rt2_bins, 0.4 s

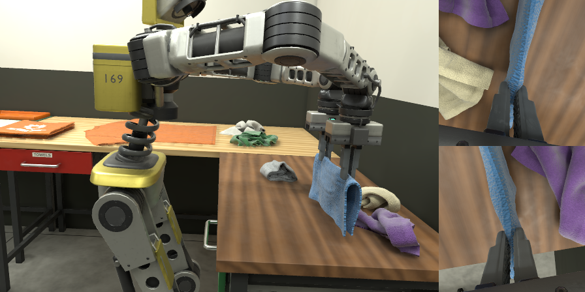R 488 -193 953, 1 0 -100, 100 1 1, 6. L 484 -32 952, 0 0 -100, -100 -2 0, 6. Base. Camera 173 -966 1184, 2 97 -22, 100 -1 5

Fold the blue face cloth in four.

0 128 128 128 128 128 128 237 128 128 128 128 128 128 237 128 128 128
